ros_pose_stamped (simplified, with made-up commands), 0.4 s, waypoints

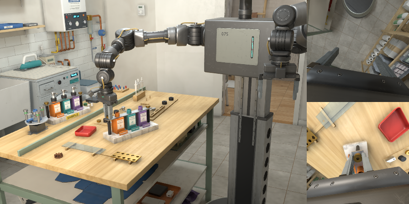R 515 -512 131, 0 0 -100, -19 -98 0, 24. L 420 291 335, 0 0 -100, -39 92 0, 110. Base. Camera 1658 650 709, -76 -58 -30, -60 80 -3
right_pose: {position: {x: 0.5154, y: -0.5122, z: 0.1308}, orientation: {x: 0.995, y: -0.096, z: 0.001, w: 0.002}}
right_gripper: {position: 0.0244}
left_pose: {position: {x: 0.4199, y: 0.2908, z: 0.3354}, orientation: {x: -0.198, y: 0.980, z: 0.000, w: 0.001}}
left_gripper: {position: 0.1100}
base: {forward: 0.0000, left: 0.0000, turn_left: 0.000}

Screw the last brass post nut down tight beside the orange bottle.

right_pose: {position: {x: 0.5154, y: -0.5114, z: 0.1295}, orientation: {x: 0.830, y: -0.558, z: 0.001, w: 0.000}}
right_gripper: {position: 0.0000}
left_pose: {position: {x: 0.4203, y: 0.2910, z: 0.3352}, orientation: {x: -0.198, y: 0.980, z: 0.000, w: 0.001}}
